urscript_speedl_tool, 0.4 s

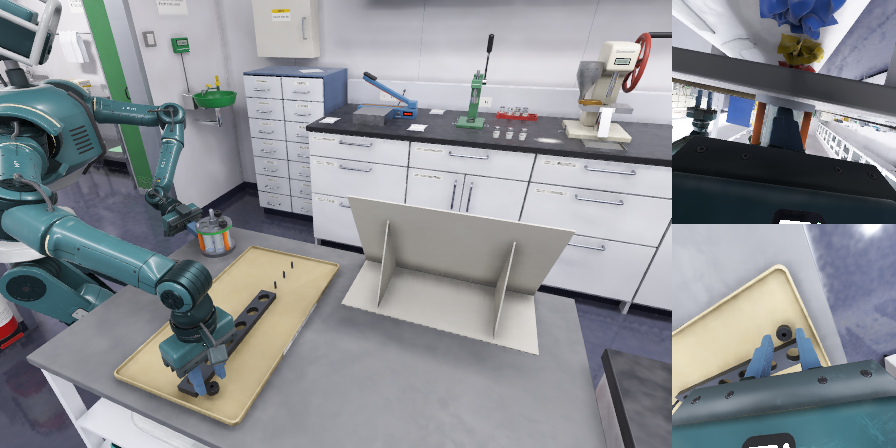R -231 553 434, -1 100 0, -60 0 -80, 31. L -402 568 944, 78 39 -50, 54 -1 84, 0. Base. Camera 592, -1 49 87, 100 2 0

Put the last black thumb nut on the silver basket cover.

speedl(in_tool([0.001, 0.001, 0.045, 0.00, 0.00, 0.00]), a=5) # right
rq_move(182) # right
speedl(in_tool([0.000, 0.000, 0.000, 0.00, 0.00, 0.00]), a=5) # left
rq_move(254) # left
set_base([0.000, 0.000, 0.000])
